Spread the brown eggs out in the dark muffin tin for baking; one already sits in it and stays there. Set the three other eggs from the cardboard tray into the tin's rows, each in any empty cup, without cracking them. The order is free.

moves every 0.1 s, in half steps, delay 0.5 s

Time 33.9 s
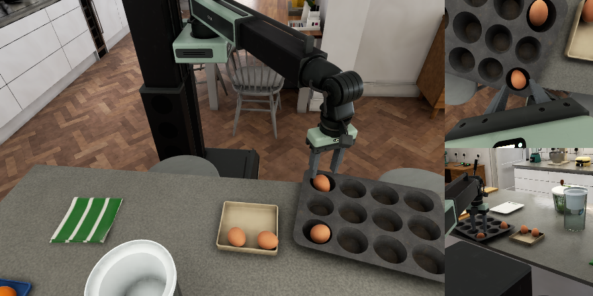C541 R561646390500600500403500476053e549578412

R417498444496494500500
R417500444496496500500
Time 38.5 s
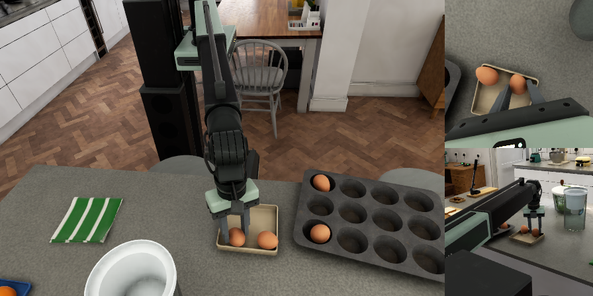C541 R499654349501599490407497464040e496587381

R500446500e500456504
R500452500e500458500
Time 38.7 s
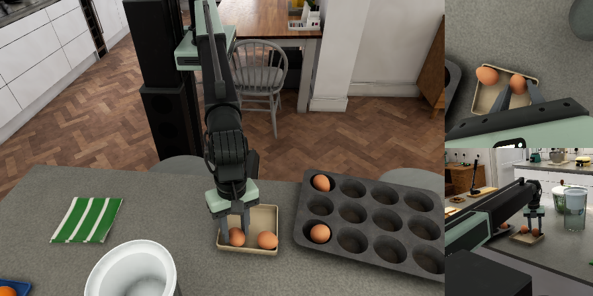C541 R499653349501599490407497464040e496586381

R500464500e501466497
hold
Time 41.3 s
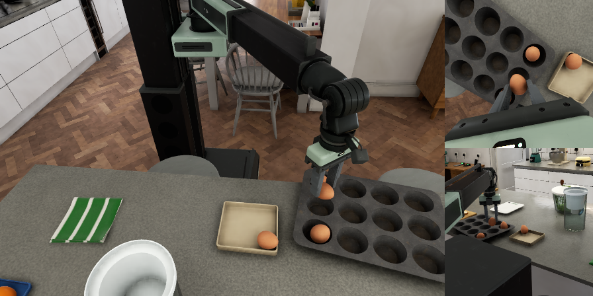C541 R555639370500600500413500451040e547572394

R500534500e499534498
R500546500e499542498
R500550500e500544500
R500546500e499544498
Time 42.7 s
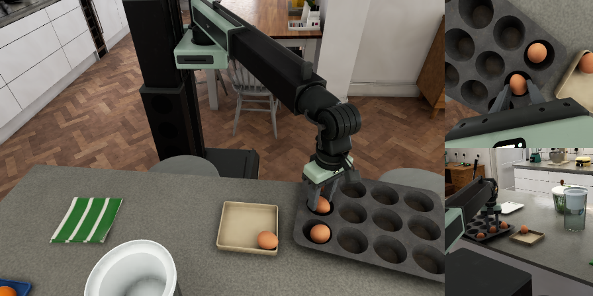C541 R555652370500600500413500451040e546585394

hold
hold
hold
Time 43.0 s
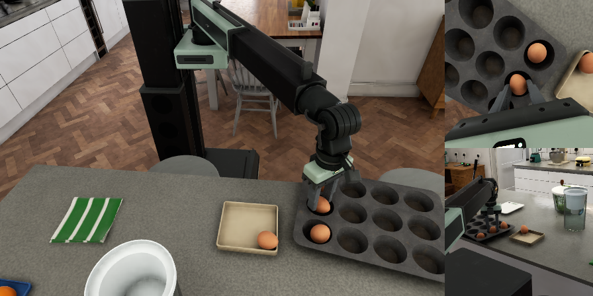C541 R555652370500600500413500451040e546585394

hold
hold
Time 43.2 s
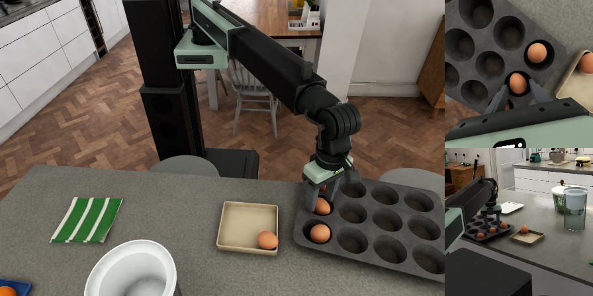C541 R555652370500600500413500451052e546585394

R500498500
R500488500e500488500
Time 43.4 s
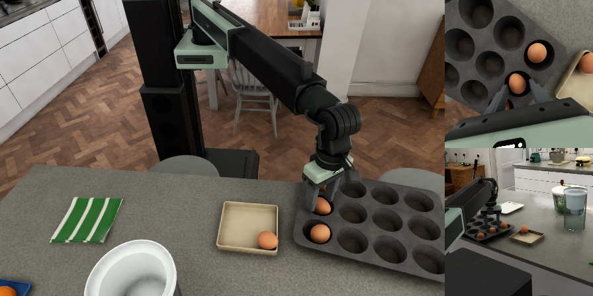C541 R555652370500600500413500451052e546585394

R498472501e500472500
R498460501e500462500
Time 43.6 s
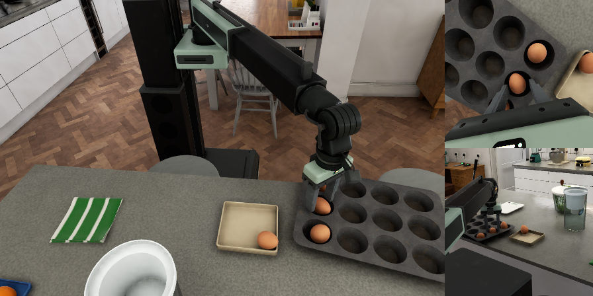C541 R555652370500600500413500451052e546585394

R500458500e502458499
R502468499e502468499
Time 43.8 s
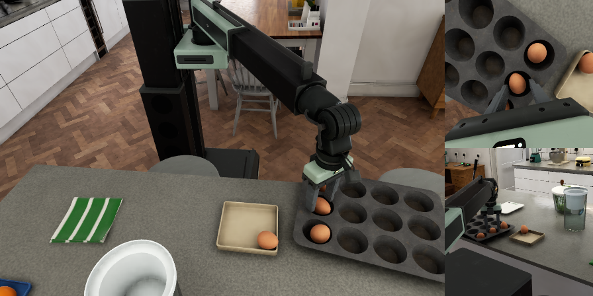C541 R555652370500600500413500451052e546585394

R500484500e502484499
hold
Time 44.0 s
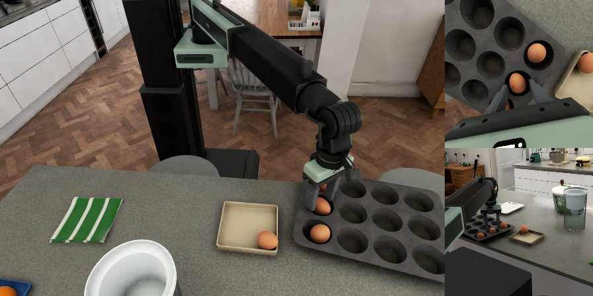C541 R555650370500600500413500451052e546583394

hold
hold
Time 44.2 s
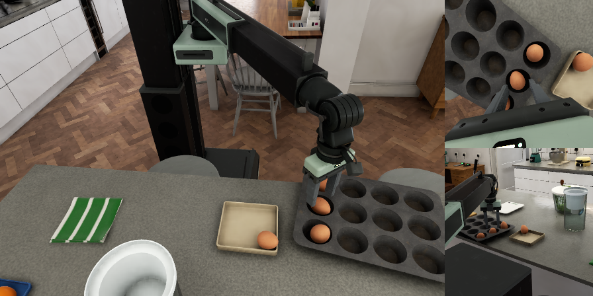C541 R555645370500600500413500451052e546578394

hold
R476500484496498497504
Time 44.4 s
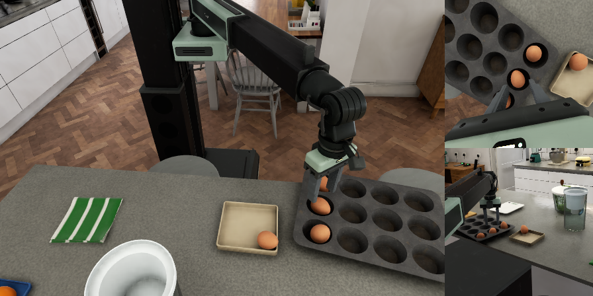C541 R555643370500600500413500451052e546576394

R449500468494496497500
R436500459493494495500
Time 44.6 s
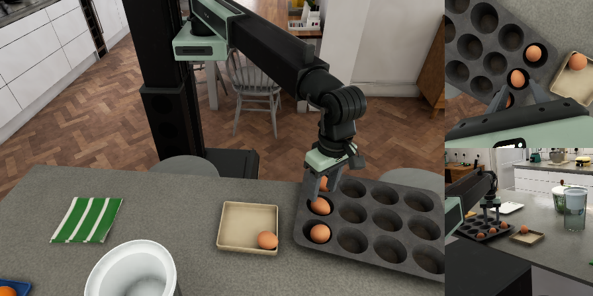C541 R555643370500600500413500451052e546576394

R431498455492492493500
R428498454490492494500
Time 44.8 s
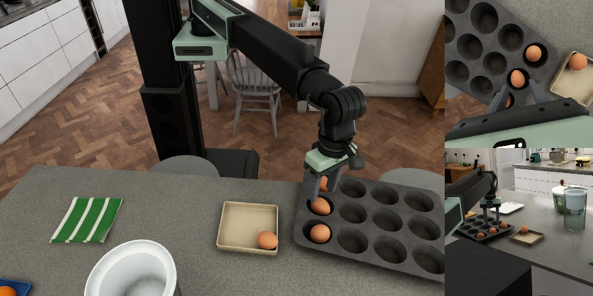C541 R555643370500600500413500451052e546576394

R427496452490494494500
R428496454490494494500
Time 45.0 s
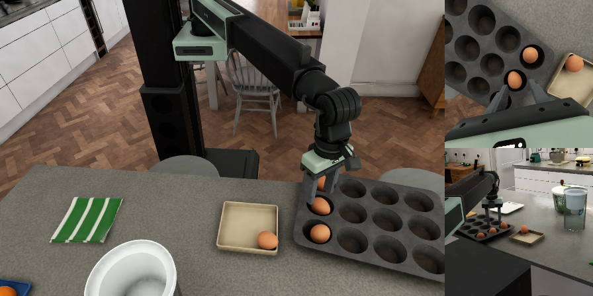C541 R549643367502600498413500450052e541576392

R431496455490492494500
R441496461490494494500
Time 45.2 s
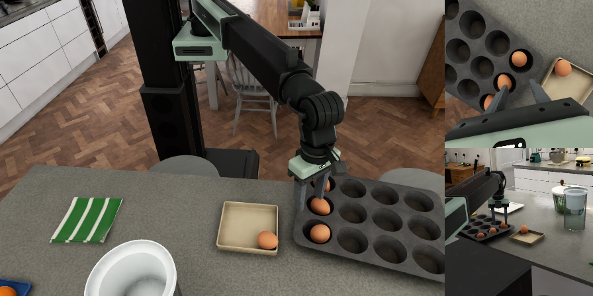C541 R542643362504600495415501447056e532576389

R449496468491496496500
R466498477495496498500
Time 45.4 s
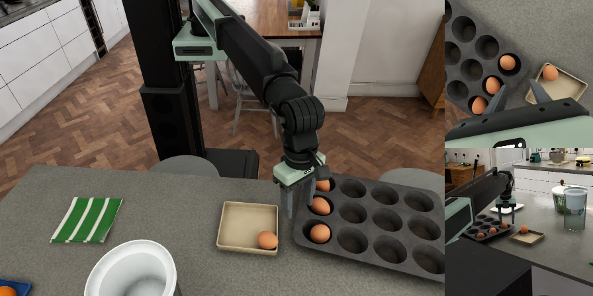C541 R534643356507599491416501445056e523576387

R479500486497498499500
R490500494
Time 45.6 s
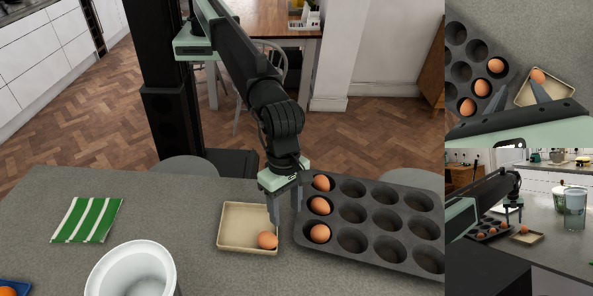C541 R526642351510599488418501443056e515576384

hold
hold
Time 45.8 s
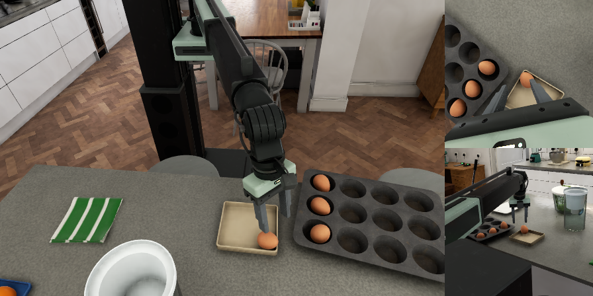C541 R520642348512598485419501441056e508576383

hold
hold
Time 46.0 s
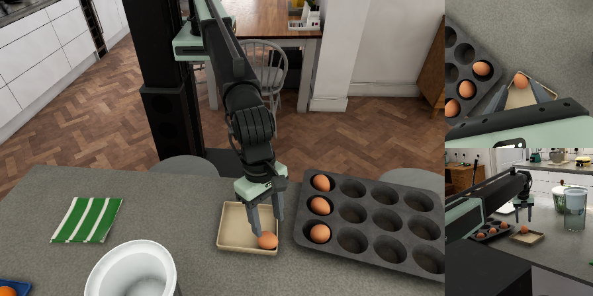C541 R518642346513598484420501440056e506576381

R500504500
R500516500e500518500
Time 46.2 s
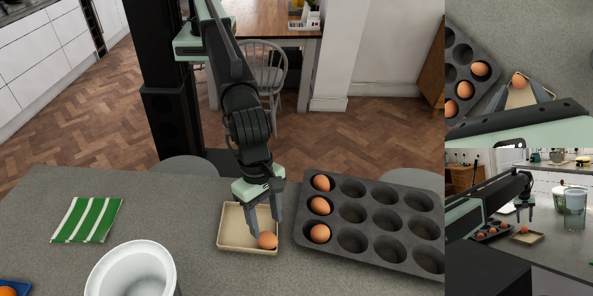C541 R517642346513598484420500441056e505576382

R500534500e500532500
R500546500e502542499
R500550500e502544499
R500544500e501544502
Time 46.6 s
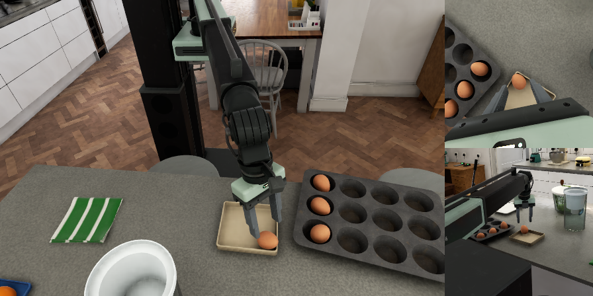C541 R517642346512598484420500441056e505576382

R500530500e499530503
hold
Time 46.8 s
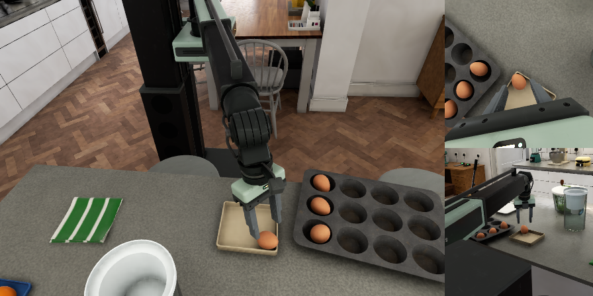C541 R517644346512598484420500441056e505580382

hold
R500498500500500500497
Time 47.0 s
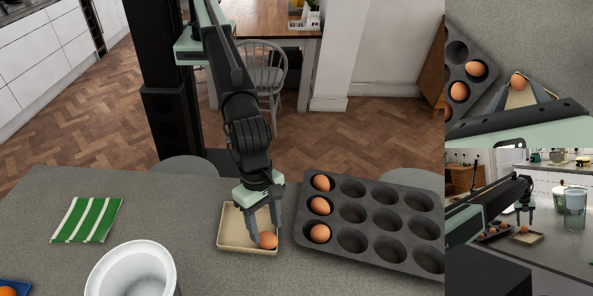C541 R517649346512598484420500441056e506585381

hold
hold
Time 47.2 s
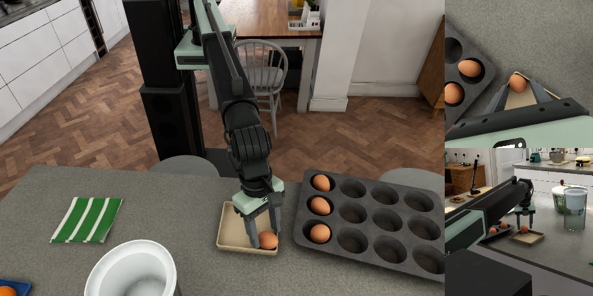C541 R517654346512598484420500441056e506589382

R500500500500500500497
hold
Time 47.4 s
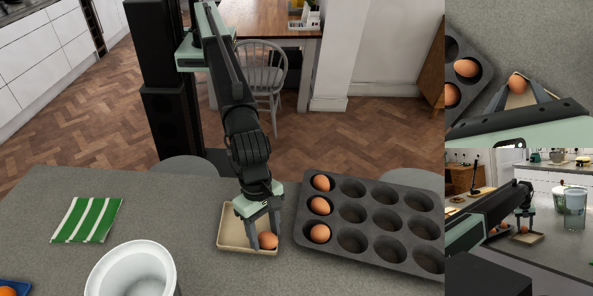C541 R517655346512598484420500441056e505589382

R500500500500500500497
hold
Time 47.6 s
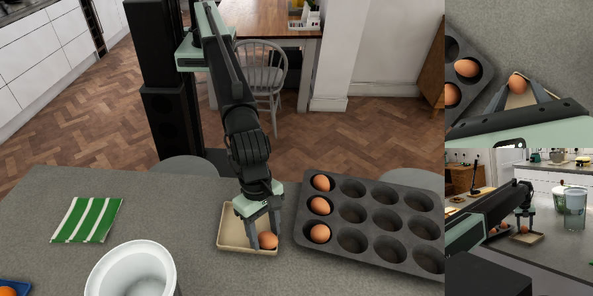C541 R517655346512598484420500441056e505589382

R500500500500500500497
hold
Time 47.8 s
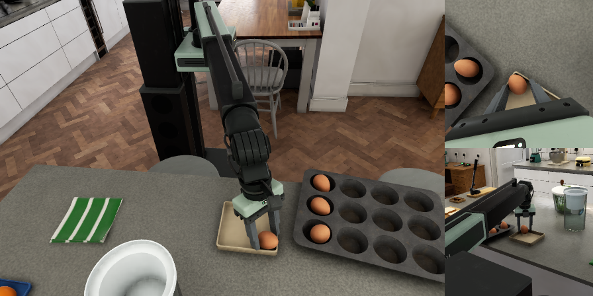C541 R517655346512598484420500441050e505589382

R500500500500500500497
hold
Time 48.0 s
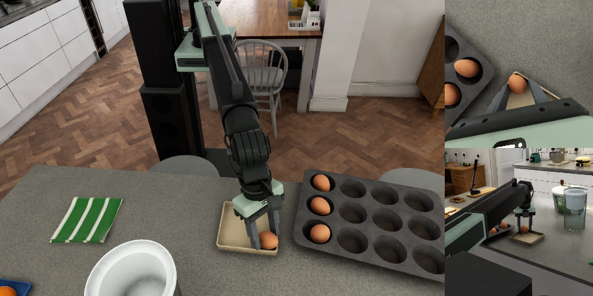C541 R517655346512598484420500441047e505589382

R500500500500500500497
hold
